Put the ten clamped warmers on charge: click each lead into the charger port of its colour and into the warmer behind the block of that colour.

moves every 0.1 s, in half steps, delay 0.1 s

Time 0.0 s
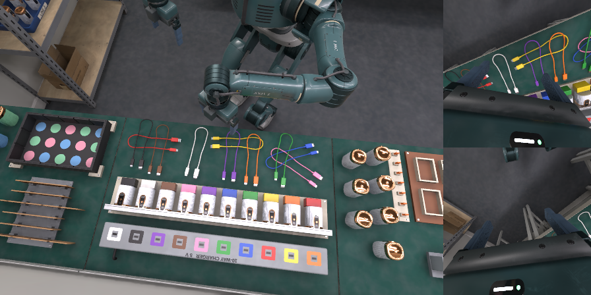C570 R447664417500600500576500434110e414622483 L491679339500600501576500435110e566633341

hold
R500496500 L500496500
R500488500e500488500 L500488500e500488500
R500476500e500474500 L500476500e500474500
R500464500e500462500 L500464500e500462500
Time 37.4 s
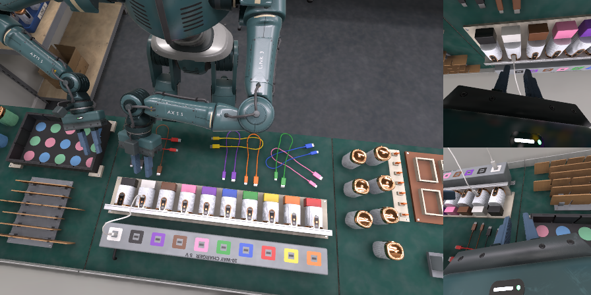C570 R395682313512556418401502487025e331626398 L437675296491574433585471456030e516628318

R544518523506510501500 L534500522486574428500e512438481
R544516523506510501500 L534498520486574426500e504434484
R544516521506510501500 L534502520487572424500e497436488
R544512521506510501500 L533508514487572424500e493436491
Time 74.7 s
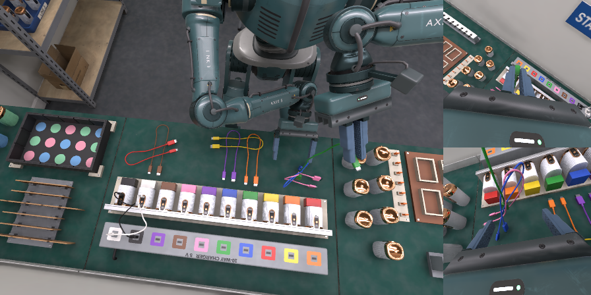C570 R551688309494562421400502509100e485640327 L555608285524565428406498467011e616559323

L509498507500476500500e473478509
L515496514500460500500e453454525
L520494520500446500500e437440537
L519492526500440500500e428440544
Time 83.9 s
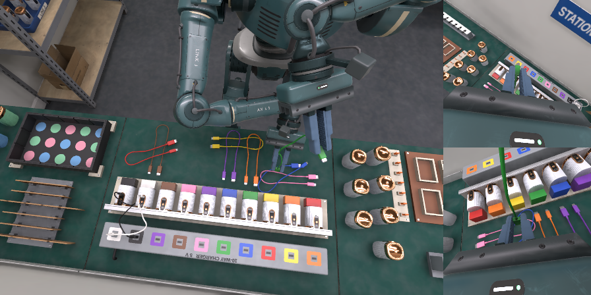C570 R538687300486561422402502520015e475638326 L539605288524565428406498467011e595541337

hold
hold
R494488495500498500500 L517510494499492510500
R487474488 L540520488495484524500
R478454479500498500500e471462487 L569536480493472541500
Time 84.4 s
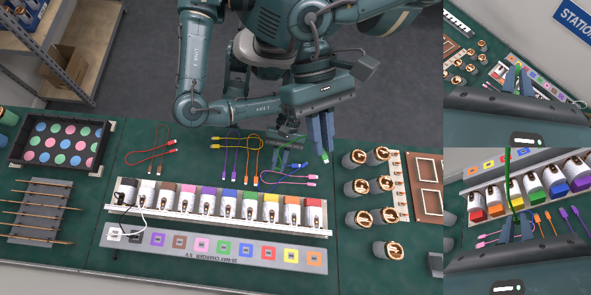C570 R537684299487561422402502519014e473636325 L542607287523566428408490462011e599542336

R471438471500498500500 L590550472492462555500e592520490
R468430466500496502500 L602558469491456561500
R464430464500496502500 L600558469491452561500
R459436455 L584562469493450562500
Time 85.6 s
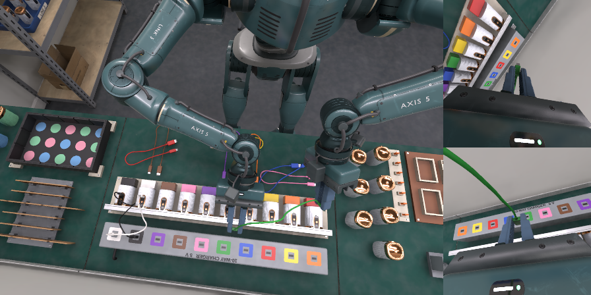C570 R500664248492560421401502511014e442614330 L548649268503577437546442432011e613573314

R475568453 L473550493504446557500
R494566479500498502500 L490546499506444555500
R501552492 L496542502508442553500e517548490
R502534498 L498540502510442552500e517544494
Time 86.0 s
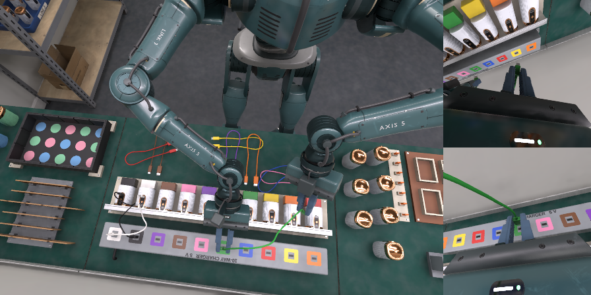C570 R496676241493560421401502510014e444620330 L545659267498580441587472459011e615585310

R502520500 L498538502509446547500
R500508500 L500530502508458537500
R500504500 L500520502505472525500
R500502502 L500510500503486512500
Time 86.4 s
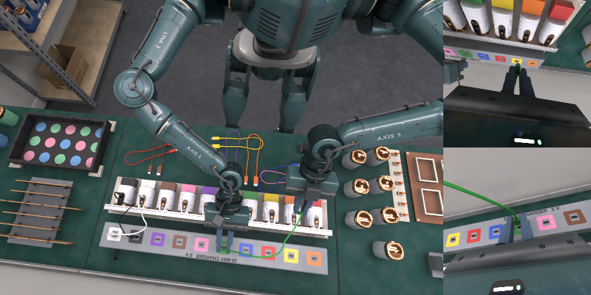C570 R496679241493560421401502510014e445621330 L544666267494583444599500488011e618593310

L500504500
hold
L500500500500500500500
R500502500
R500510500
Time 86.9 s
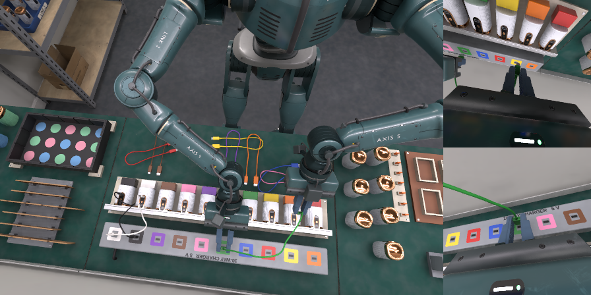C570 R496679242493560421401502510014e445621330 L544666267493583444600502490011e618594310

R502520502
R502518502
R502512500
R500510500
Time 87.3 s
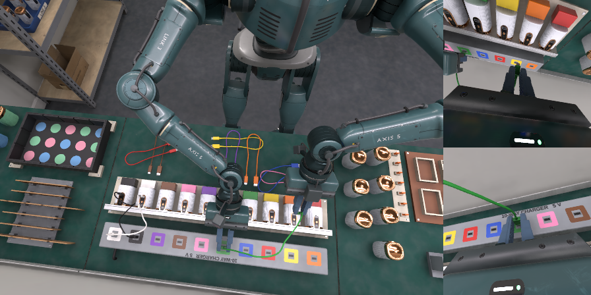C570 R496682242493560421401502510014e446623330 L544666267493583445599501490011e618594310

R500514500
R500518500
R500524500
R500530500
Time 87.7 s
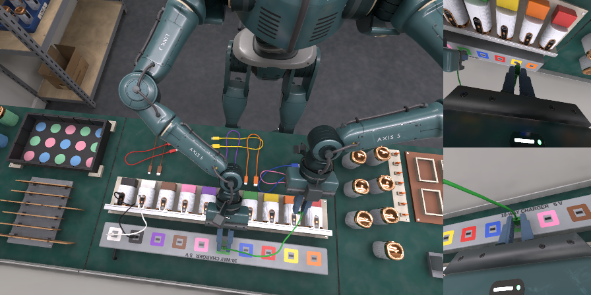C570 R496684242493559420401502510014e446625330 L544666267493583444599501490011e618594310

R500534500
R500530500
R500528500
R500516500
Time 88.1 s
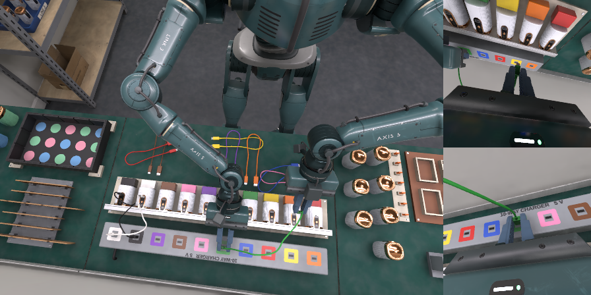C570 R496685242492558419401502511014e447626330 L544666267493583444599501490011e618594310

R500506500
R500502500
L500498500
hold
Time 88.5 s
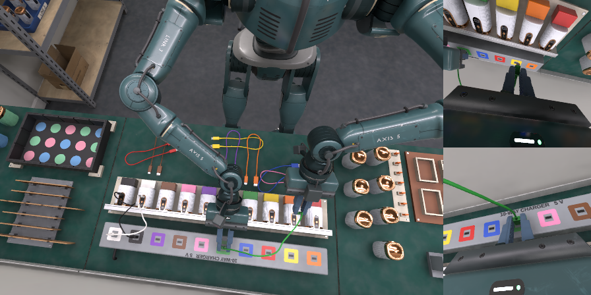C570 R496685242493560420401502510014e446625330 L544666267493583445599501490011e618594310

hold
R500502500502500500519
hold
hold
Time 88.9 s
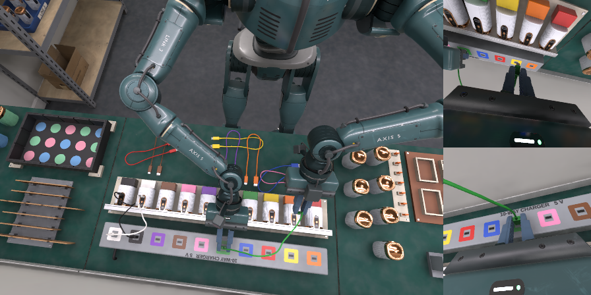C570 R496685242493561421401502510024e446625330 L544666267493583444599501490011e618594310

hold
hold
hold
R502498502
R502486514
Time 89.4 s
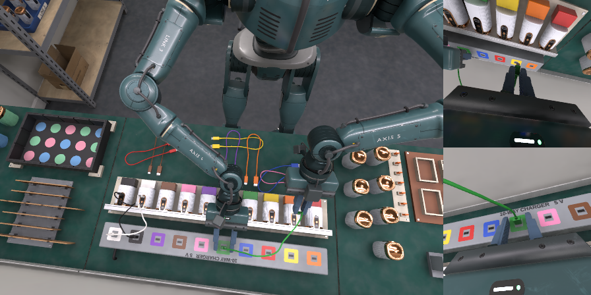C570 R497685242493561421401502510033e446625330 L544666267493583445599501490011e618594310

R503472530
R506452553
R508438573
R510434592e457466521 L498500502
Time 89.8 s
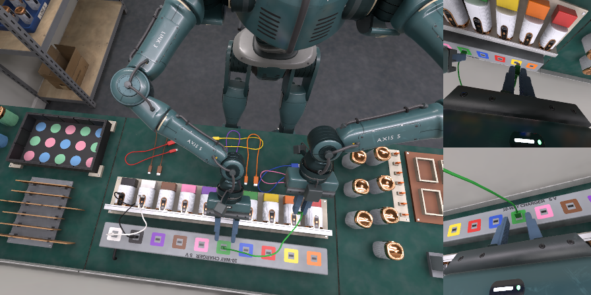C570 R498675253493561421401501510033e440621333 L544666267493583445599501490011e618594310

R510442606e459472523 L495500507
R501456617498498500500e454482533 L483504524
R486472619498494500500e444492546 L469506541
R462486606496488500500e428490568 L449504544498500500500
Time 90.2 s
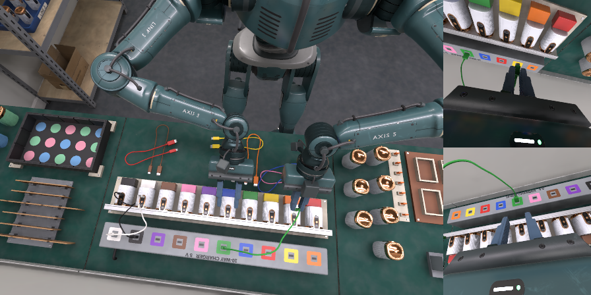C570 R498666276495560420400502508033e430616340 L541667272493583445599502490011e615594309

R439502592496482500500 L433504539
R427530576496480500500 L423502523
R424560564494478499500 L421506507e420506493
R426598548494478499500 L427516490
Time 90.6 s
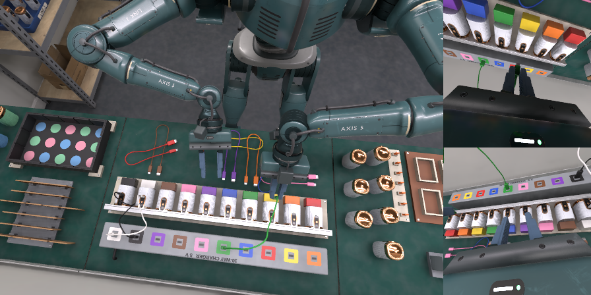C570 R484671293506556418400502494033e414616363 L526667277493583444600501490011e600596307

R429622538494478499500 L438528477
R442608528496482500500 L461550473
R461576520498488500500 L480566478
R483538510500494500500 L493562487
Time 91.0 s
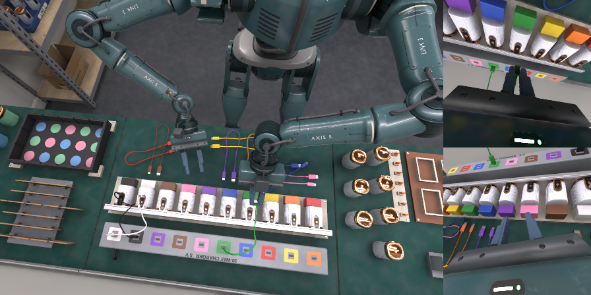C570 R472692299517553417402502481033e410620376 L516677273494583444600501490011e590604306

R496512504 L499548494
L500530498e494516501
L500518498e494504501
L500508500
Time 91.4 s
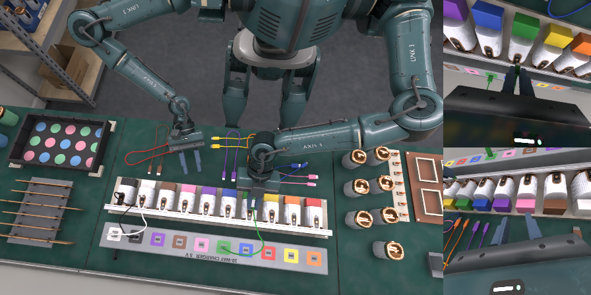C570 R471694300518554418402502480033e410620377 L516685272493583444600502490011e588608307

L500504500
hold
hold
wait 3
R500498498
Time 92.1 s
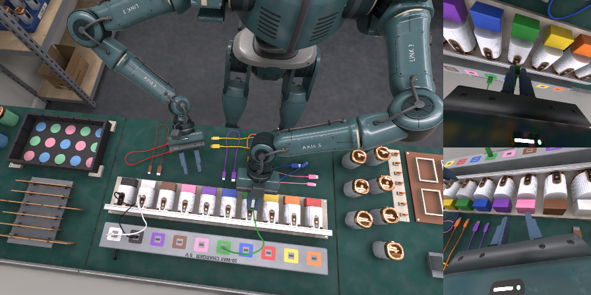C570 R471694300518554418402502481033e410620376 L516685272493583444600502490011e588608307

hold
hold
hold
L498508502
L496516504502500502500
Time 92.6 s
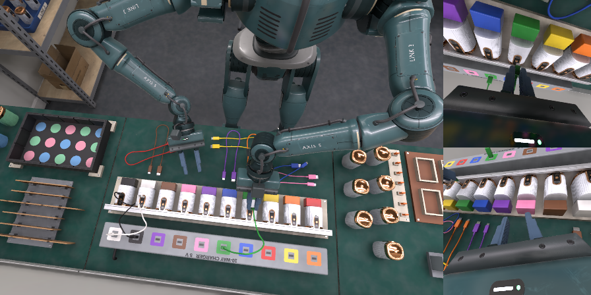C570 R471694300518554418402502480033e410620376 L516686272493583444600502490011e588608307

L496516504
L498512502
L500512502
L500514500
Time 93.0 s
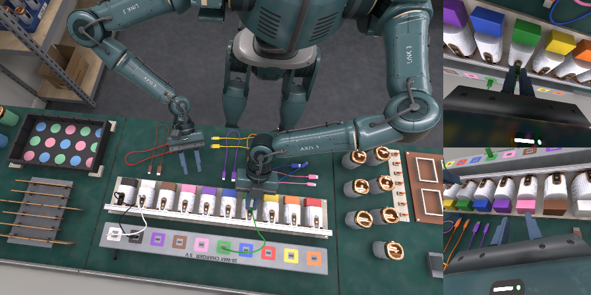C570 R471694300518554418402502480033e410620376 L515688272492583445599503490011e588610307

L500518500
L500524500
L500530498
L500536498
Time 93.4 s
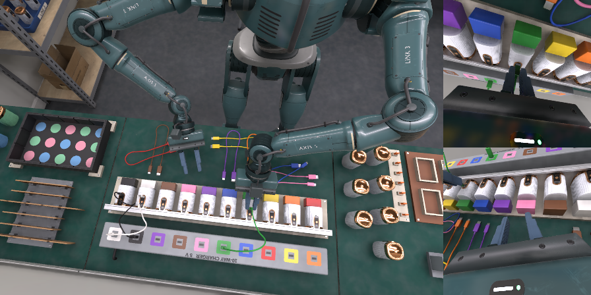C570 R471693300518554417402502480033e410620376 L515689272493582443600503491011e587612307

L502536500
L502526500
L500514502
L500504502
